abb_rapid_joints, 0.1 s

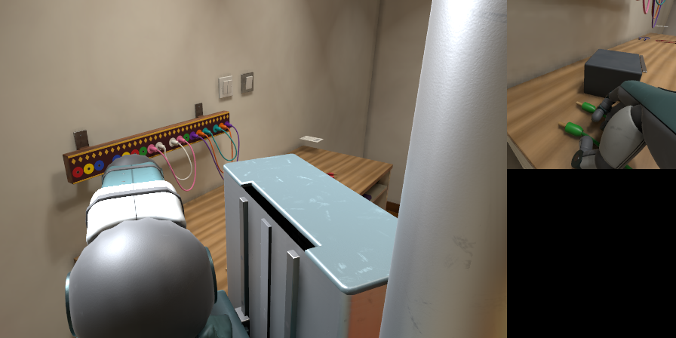R joints 94 92 57 -20 51, 42 -732 818, 44 -42 -79, -68 -73 1, 15, tips 17 25 106, 17 68 108, 6 43 74. Torso joints 820. Base. Camera 76 265 1506, -36 -86 -37, -92 39 0
MoveAbsJ [94.2,91.6,56.9,-19.6,51.3], vmax, fine, tool0;
g_MoveTo 15.4;
Set_thumb [17.4,25.1,106.1];
Set_index [17.1,67.9,107.5];
Set_middle [6.4,43.2,73.8];
Set_torso [819.7];
Set_base [0.0,0.0,0.0];

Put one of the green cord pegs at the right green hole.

MoveAbsJ [94.5,93.0,54.3,-16.5,47.8], vmax, fine, tool0;
g_MoveTo 8.6;
Set_thumb [17.4,28.1,105.1];
Set_index [18.1,64.9,106.5];
Set_middle [6.4,44.2,73.8];
